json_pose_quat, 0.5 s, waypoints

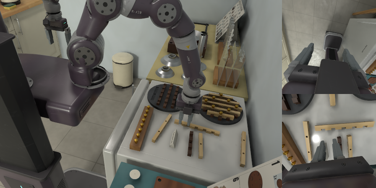R 192 -532 66, 1 0 -100, 1 -100 0, 24. L 387 147 231, 0 0 -100, 0 -100 0, 94. Base. Camera -475 -504 704, 76 19 -62, 27 -96 3
{"right": {"position": [0.192, -0.532, 0.066], "rotation": [0.001, -1.000, -0.007, -0.005], "gripper": 0.024}, "left": {"position": [0.387, 0.147, 0.231], "rotation": [0.000, 1.000, 0.000, -0.001], "gripper": 0.094}, "base": [0.000, 0.000, 0.000]}

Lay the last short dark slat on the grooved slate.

{"right": {"position": [0.128, -0.573, 0.045], "rotation": [0.000, -1.000, -0.012, -0.001]}, "left": {"position": [0.387, 0.147, 0.232]}}
